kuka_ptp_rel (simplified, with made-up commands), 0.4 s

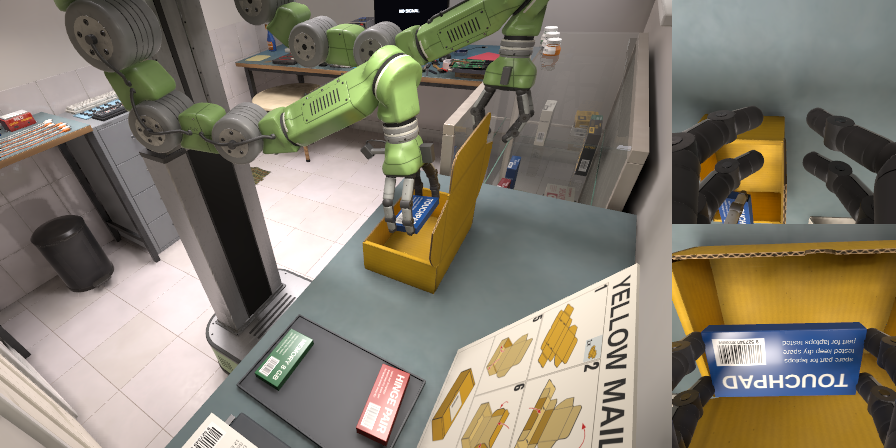R joints -20 10 59 46 45 -133 -23, 593 -33 117, 19 -1 -98, 0 100 0, 107, tips 19 -61 148, 18 62 148, -18 62 148, -18 -61 148. L joints 4 53 21 41 78 -157 -112, 675 205 190, -2 -15 -99, 100 0 -2, 30, tips 18 23 147, 18 -23 147, -18 -23 147, -18 23 146. Torso joints 732. Base. Camera 818 -584 544, -48 63 -61, 83 54 -10

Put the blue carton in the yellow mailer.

R: PTP_REL {A1 -2.16, A2 4.07, A3 -3.40, A4 -3.58, A5 -1.52, A6 2.33, A7 0.91}
R: GRIP(91.5)
L: PTP_REL {A1 -0.05, A2 -0.36, A3 0.55, A4 -0.03, A5 0.27, A6 -0.32, A7 0.34}
L: GRIP(30.0)
